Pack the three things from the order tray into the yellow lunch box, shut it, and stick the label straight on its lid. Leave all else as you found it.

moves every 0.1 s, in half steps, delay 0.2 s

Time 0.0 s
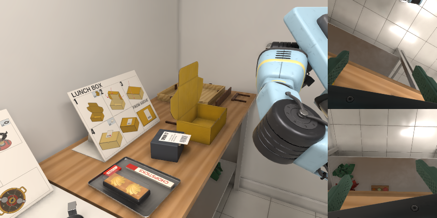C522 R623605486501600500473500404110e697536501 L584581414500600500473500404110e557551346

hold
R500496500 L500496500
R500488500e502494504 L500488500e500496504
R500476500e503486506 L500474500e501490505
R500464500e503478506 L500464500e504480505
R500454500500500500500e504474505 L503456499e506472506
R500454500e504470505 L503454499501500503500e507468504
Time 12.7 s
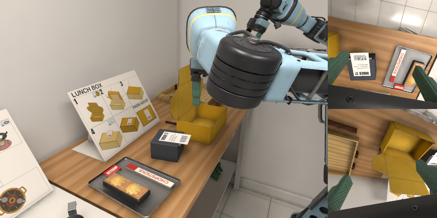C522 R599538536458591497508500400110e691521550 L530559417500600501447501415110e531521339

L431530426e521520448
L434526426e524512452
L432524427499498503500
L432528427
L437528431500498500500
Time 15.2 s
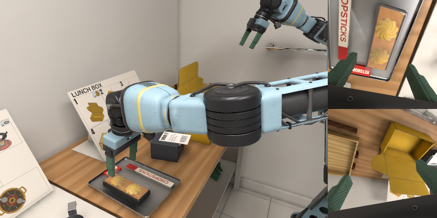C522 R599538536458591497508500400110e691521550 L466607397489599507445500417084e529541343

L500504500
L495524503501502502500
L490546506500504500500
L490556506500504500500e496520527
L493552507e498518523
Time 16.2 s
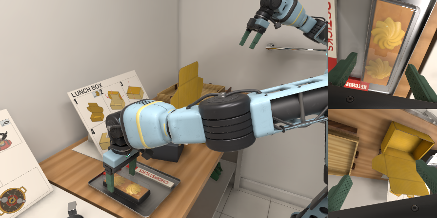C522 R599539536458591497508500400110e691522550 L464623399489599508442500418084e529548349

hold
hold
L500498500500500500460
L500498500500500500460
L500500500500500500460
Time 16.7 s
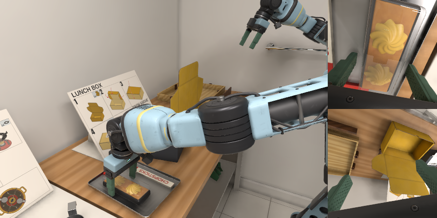C522 R599538536458591497508500400110e691521550 L463626399489599508442500418084e529549350

L500500500500500500460
L500500500500500500490
L500500500500500500490
L500498500500500500490
L500488500
L500474500
L500454500
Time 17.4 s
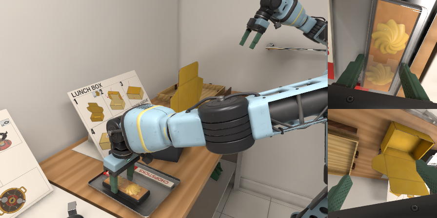C522 R599538536458591497508500400110e691521550 L463626399489599508442500418060e529549350

L500440500
L500432500
L500436500
L500460500
hold
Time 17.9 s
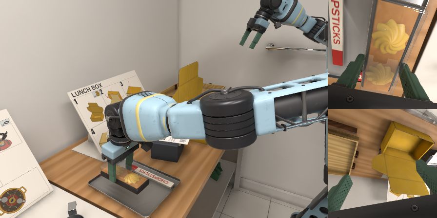C522 R599538536458591497508500400110e691521550 L463613399489599508442500418060e529544347

hold
hold
L522474519500514500500e500482493
L544450538500530500500e500472486
L551450546500536500500e502478489
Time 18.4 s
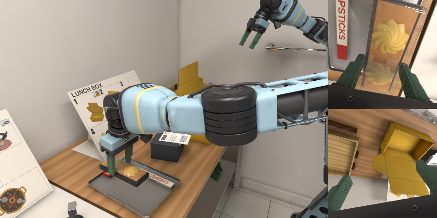C522 R599538536458591497508500400110e691521550 L463608399489599508442500418060e529542346

L552472545501536497500e501490497
L551486546502534499500e500494500
L552498545500536500500
L552498545500536500500
L552498545502536499500
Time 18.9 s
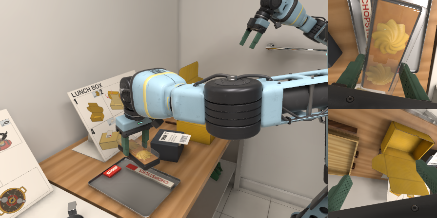C522 R599538536458591497508500400110e691521550 L475599409491599511422500438060e529537344

L552498545501536497500
L552498545499536498500
L552498545500536500500
L552500545500534500500e496496519
L552500545500534500500e496494524
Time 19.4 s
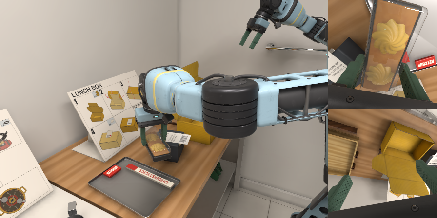C522 R599538536458591497508500400110e691521550 L491599422496599513404500471060e528538347

L552498545500536500500e496498527
L552498548502536499500e496502531
L552500552499534498500e494504539
L553498561500530500500e495502548
L555502567500526500500e496502557
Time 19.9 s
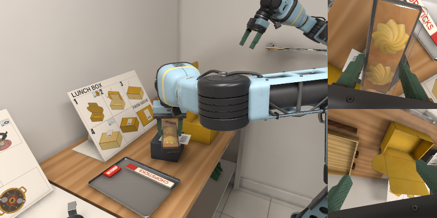C522 R599538536458591497508500400110e691521550 L505599435501599514400500504060e527538353

L555500574500522500500e500502567
L555502581500518500500e503504574
L556502588502514499500e508504583
L556502590500514500500e513506587
L557500592501516502500e519504590
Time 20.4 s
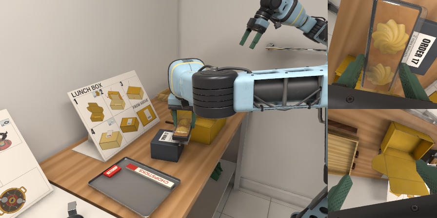C522 R599538536458591497508500400110e691521550 L518600452504599513404500526060e527539370

L557504592501516502500e525506591
L557502592500514500500e531504592
L556506590500514500500e538506592
L553506587501516502500e543506586
L548510579503514501500e548508579
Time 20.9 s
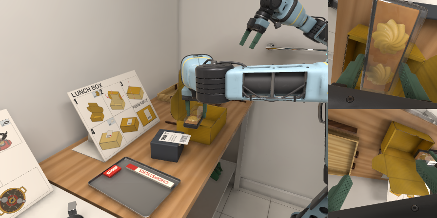C522 R599538536458591497508500400110e691521550 L534601477506599513408500540060e533540395

L531538549500508500500e536522553
L513562520e521532525
L502578503e513540509
L499574498e512538504
L499562498
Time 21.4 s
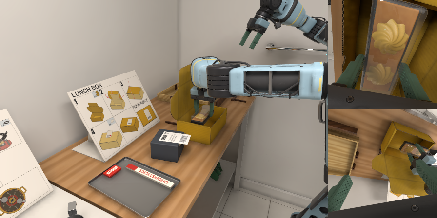C522 R599539536458591496508500400110e691522550 L546610496507599511413500550060e543545413

L502546499
L500528500
L499518498500500500511
hold
hold
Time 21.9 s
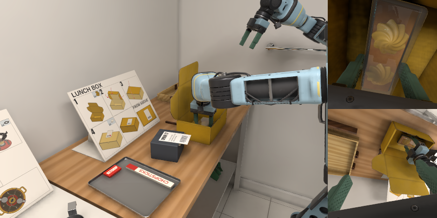C522 R599538536458591497508500400110e691521550 L546625496507599512413500550060e546553414

L500500500
hold
hold
R500500500
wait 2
L500500500500500500460
L500500500500500500460
L500500500500500500460
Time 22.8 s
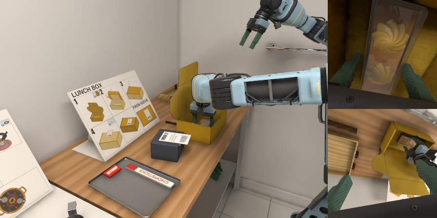C522 R599538536458591497508500400110e691521550 L546626496507599512413500550071e546554414

L500500500500500500490
L501498502500500500490
L505494504500500500490
L514494510
L522494516
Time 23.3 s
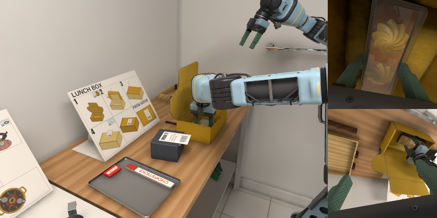C522 R599538536458591497508500400110e691522550 L546625496507599512413500550060e546554414

L521498515
L514502510
L507504503500500500512
L503502501
hold
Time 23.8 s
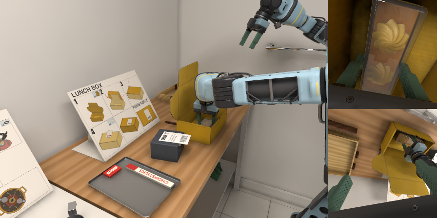C522 R599538536458591497508500400110e691521550 L550625499507599512413500550060e549554417

hold
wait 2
L500460500
L500418500e478452492
L496398493e473440484
L491408479e471450473
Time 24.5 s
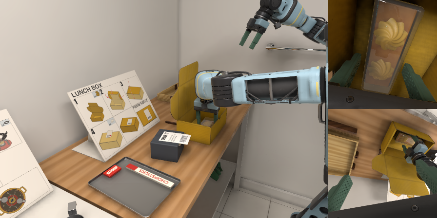C522 R599538536458591497508500400110e691522550 L550619499507599512413500550072e548553417

L476432456502494499500e459464450
L461464432502486499504e451480427
L449484416502482499500e449490414
L443492411502480499500e454494406
L442498409501480497500e460496404
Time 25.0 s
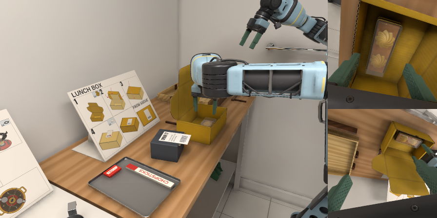C522 R599538536458591497508500400110e691521550 L544601488506599514410499544076e538541406

L443496411501480497504
L443496408502480499500
L443496411502480499500
L443498411502480499500
L442498414502480499505e495492415
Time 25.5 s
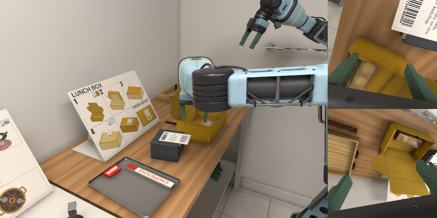C522 R599538536458591497508500400110e691522550 L528600463504598517403500526080e528540379

L439496423502480499500
L437496431502478499500
L434500442501474502500
L430500454502468503500
L428500465504466502500
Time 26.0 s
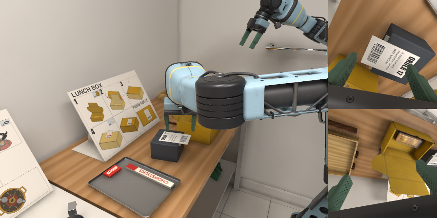C522 R599538536458591497508500400110e691521550 L514599443502598519400500508085e527539357

L425500472504464502500
L426500476504464502500e500494496
L427500478504464502500
L425500479504464502500
L425500479504466502500
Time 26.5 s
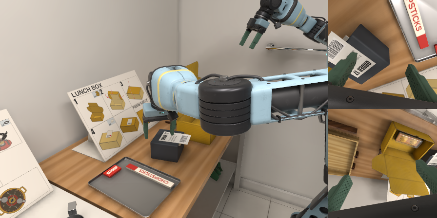C522 R599538536458591497508500400110e691521550 L494599434493597522403499476085e528539351

L425500479504466502500
L424500478504464502500
L425500479502464503500
L426500476502464503500
L426500476505466504500
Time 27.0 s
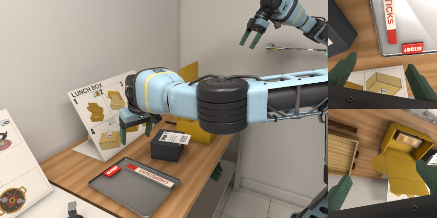C522 R599538536458591497508500400110e691521550 L471599427484596522418499442085e527540354

L426502476505466504500
L439514482502470503500
L454532487501478502500
L474558493501488502500e504522536
L489578498e506532527
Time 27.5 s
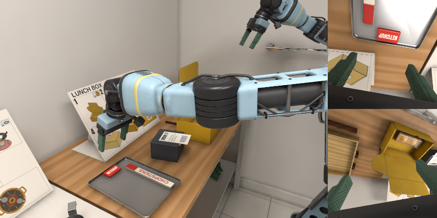C522 R599538536458591497508500400110e691521550 L452601421476595518440500420085e527541363

L499588498
L502584499
L498548501
hold
L500500500
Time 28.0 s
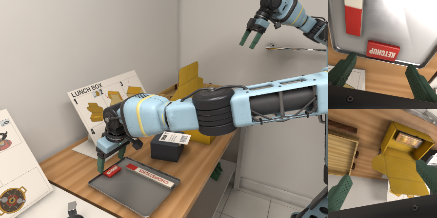C522 R599538536458591497508500400110e691522550 L450622420475595518442500418085e529551372

hold
hold
hold
L501502502
L501506502
L499510503500498500500
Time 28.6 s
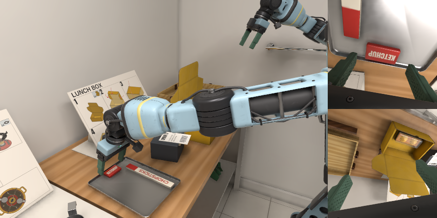C522 R599538536458591497508500400110e691521550 L450623421475595518442500418085e529552373

L499510503
L501512502
L500512500
L500512500
L500510500
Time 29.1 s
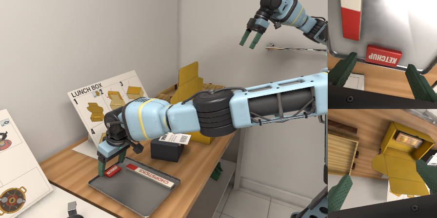C522 R599538536458591497508500400110e691521550 L450625421475595518443500418085e530553375

L500510500
L500508500
L500508500
L500508500
L500508500
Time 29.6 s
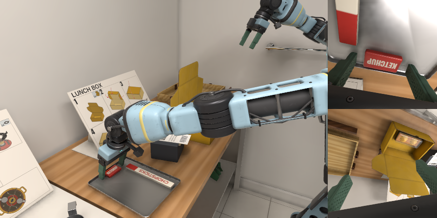C522 R599538536458591497508500400110e691521550 L450628421475595518443500418085e530555377

L500500500
hold
hold
hold
hold
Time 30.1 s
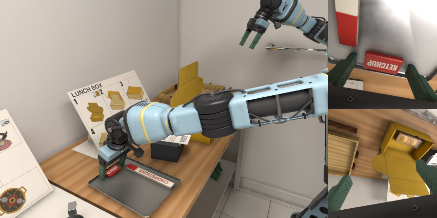C522 R599538536458591497508500400110e691521550 L450629421475595518443501418085e531556378

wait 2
L500498500500500500460
L500498500500500500460
L499500498500500500460
L500500500500500500460
L500502500500500500490
L500502500500500500490
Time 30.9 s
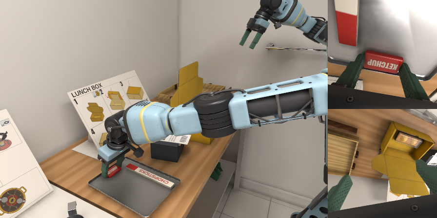C522 R599538536458591497508500400110e691521550 L450628421475595518443500418060e531555378

L500500500500500500490
L502492499
L502480499
L500460500
L500442500
L500432500
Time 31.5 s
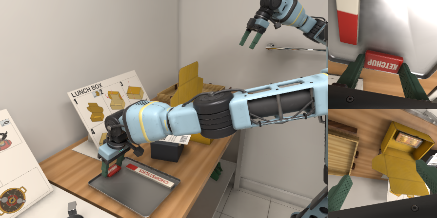C522 R599538536458591497508500400110e691521550 L450626421474595518443500418059e530554375

L500434500
L500460500
L501486502
hold
hold
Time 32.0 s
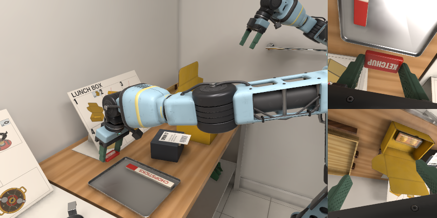C522 R599538536458591497508500400110e691521550 L450611421474595518443500418059e528547368

L523470507
L550440515500498500500e494462442
L570438520
L582460524499498498500
L594482528499498498500
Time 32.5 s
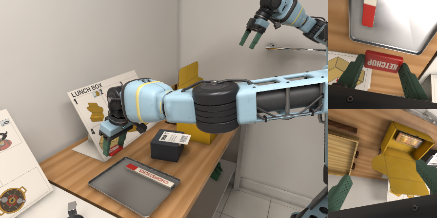C522 R599538536458591497508500400110e691521550 L454607422474595518443500418059e527543361

L600494531499496498500
L603500531
L603500531501498497500e501494487
L600502531501496497500e500494496
L600500533500496500500e499498506
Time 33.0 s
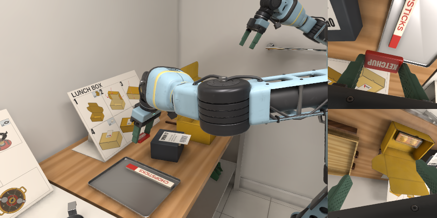C522 R599538536458591497508500400110e691521550 L480599430473595517446499416059e528540351

L599500539e497502521
L591498546499498498500e497502535
L585498555499498498500e495502551
L580496562500498500500e495502563
L576496570e498502575
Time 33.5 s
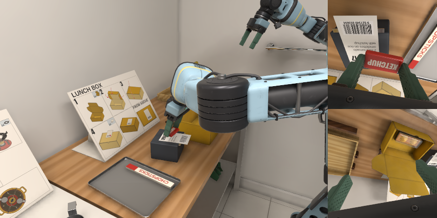C522 R599538536458591497508500400110e691521550 L507599440473595516448500415059e527539354

L569492577e504500583
L566490581e510500589
L567492583502498499500e513502591
L566492584e519500592
L565492582e526500593
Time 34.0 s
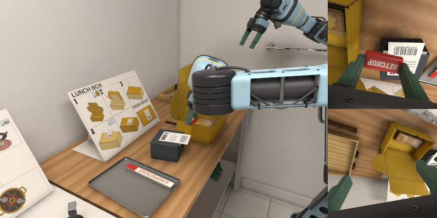C522 R599538536458591497508500400110e691521550 L527597460473595515449500414059e527539375

L562494579e531500589
L558504572500500500500
L539528549
L517554522
L504574502
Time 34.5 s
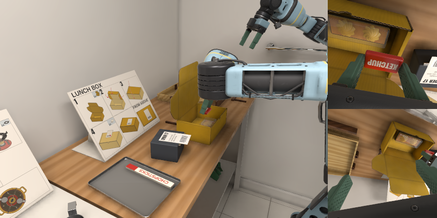C522 R599538536458591497508500400110e691521550 L543596480473595515450500413059e534540400

L500576500
L502566499e507530503
L502550499e507520503
L500532500e504514502
L499518498500500500512
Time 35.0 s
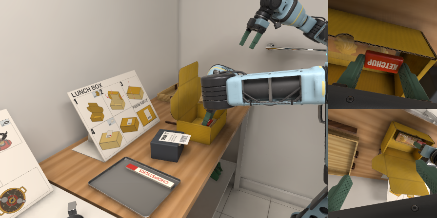C522 R599538536458591497508500400110e691521550 L547612484474595515450500413059e538549403

L499510498
hold
hold
hold
hold
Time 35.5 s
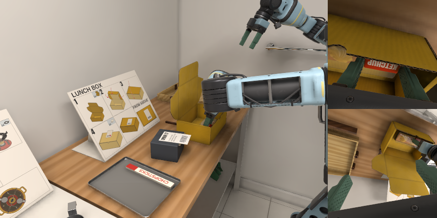C522 R599538536458591497508500400110e691521550 L547618484473595515450500413059e538552403

hold
hold
L498458497
L496420491
L484416475500500500497
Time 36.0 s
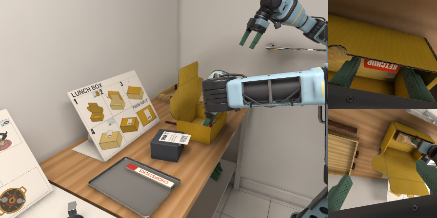C522 R599538536458591497508500400110e691522550 L547618484474595515450500413071e538552403

L471440455499500498492e471462452
L452464436e467472431
L439486423498502497494e469486415
L433496417e473492410
L433496417498502497495
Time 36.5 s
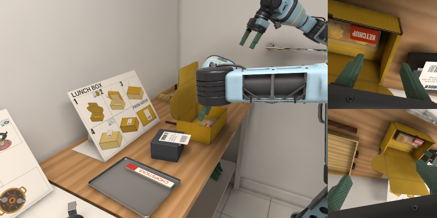C522 R599538536458591497508500400110e691521550 L539601473474595515450500414057e532542393

L434496419
L432496420499500498494
L432496420498500497500
L428496420498502497500e501488423
L425498424497502495500e503486431
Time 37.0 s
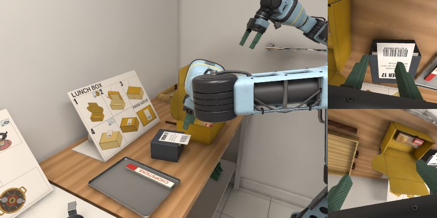C522 R599538536458591497508500400110e691521550 L520600450477596514449500414046e527541367

L425498427496504493500e505490442
L422500431494504494500
L419498433496504493500
L419500433495506492500
L418502436495506492500
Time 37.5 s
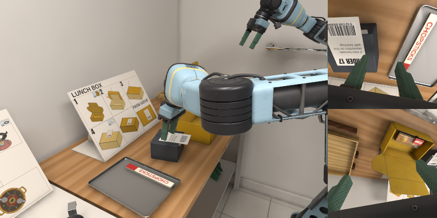C522 R599538536458591497508500400110e691521550 L501599432481597512446500416046e528538350

L433514448494504494500
L448534460495502496500
L473558480e500516507
L491578494e499524510
L500586500e501532513
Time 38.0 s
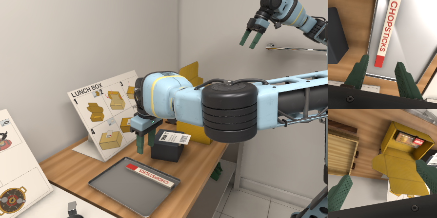C522 R599538536458591497508500400110e691521550 L481604416489599508443500418046e529540346

L502582499e501534513
L500548500
hold
hold
hold
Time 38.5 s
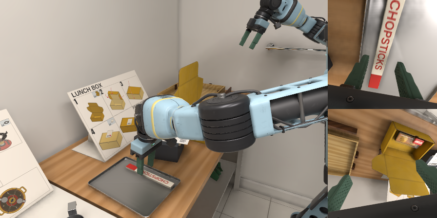C522 R599538536458591497508500400110e691522550 L481623415489599508443500418046e529547349

L502502499
L502506499
L503508498
L503510498
L502510499
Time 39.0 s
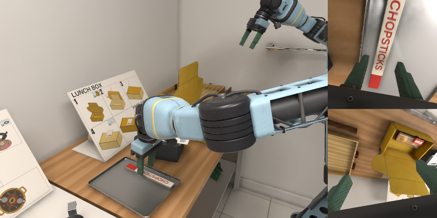C522 R599538536458591497508500400110e691522550 L481623415489599508443500418046e529547349

L500512500
L498512501
L500512500
L500510500
L499510498
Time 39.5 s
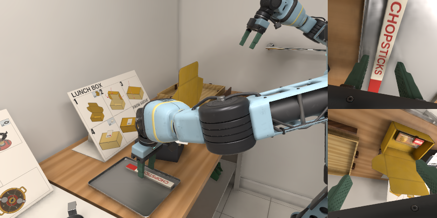C522 R599538536458591497508500400110e691522550 L482626415489599508443500418046e529549349

L499508498
L500508500
L500508500
L500508500
L500508500
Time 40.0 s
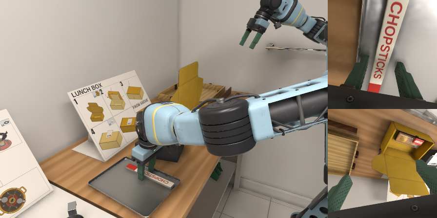C522 R599538536458591497508500400110e691522550 L482628415489599508443500418046e529550350

L500508500
L500500500
hold
hold
hold
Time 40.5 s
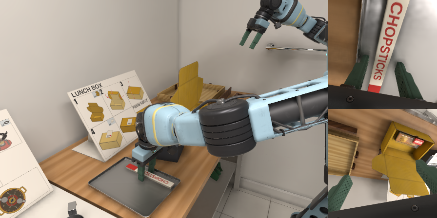C522 R599538536458591497508500400110e691522550 L482629415489599508443500418046e529550350

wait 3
L500498500500500500460
L500498500500500500460
L500500500500500500460
hold
L500500500
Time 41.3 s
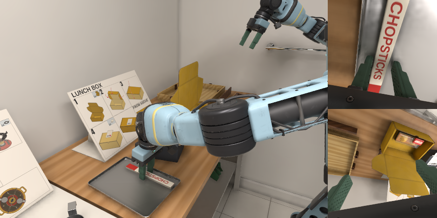C522 R599538536458591497508500400110e691522550 L482629415489599508443500418026e529550350

L500492500
L500480500
L500460500
L500442500
L499432503
